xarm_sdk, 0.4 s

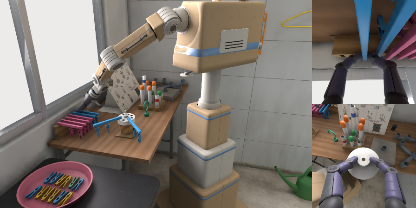R 339 -119 234, 49 58 -65, 76 -64 0, 26, tips 0 -23 146, 0 20 147. L 463 598 83, 51 44 -74, -66 75 -1, 5, tips 0 13 146, 0 -9 146. Base. Camera -855 918 648, 77 -50 -38, -55 -84 -1
right.set_servo_cartesian([338.8, -118.8, 233.9, -179.8, -49.6, 49.7])
right.set_gripper_position(179)
right.move_thumb(0.0, -22.6, 145.9)
right.move_index(0.0, 20.5, 146.5)
left.set_servo_cartesian([463.1, 597.7, 83.1, -179.5, 41.9, -138.5])
left.set_gripper_position(37)
left.move_thumb(0.0, 13.2, 145.6)
left.move_index(0.0, -8.9, 145.9)
base.move(0.0, 0.0, 0.0)

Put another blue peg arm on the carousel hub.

right.set_servo_cartesian([338.8, -118.8, 233.9, -179.9, -49.7, 49.8])
right.set_gripper_position(78)
right.move_thumb(0.0, -16.0, 144.0)
right.move_index(0.0, 9.9, 142.8)
left.set_servo_cartesian([462.0, 597.2, 103.7, -179.5, 41.9, -138.5])
left.set_gripper_position(0)
left.move_thumb(0.0, -19.8, 124.6)
left.move_index(0.0, 35.1, 110.9)
base.move(0.1, -0.1, 0.0)
